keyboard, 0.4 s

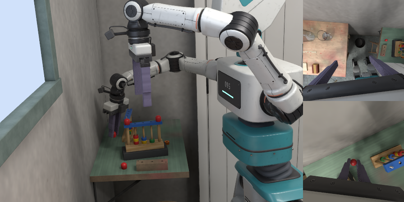R -216 666 1754, -18 98 12, 56 0 83, 25. L -46 335 1186, 0 100 0, -21 0 98, 128. Base. Camera 750, -2 28 96, 100 6 0

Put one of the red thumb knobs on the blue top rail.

R> d36 r58 w62 q4 x24
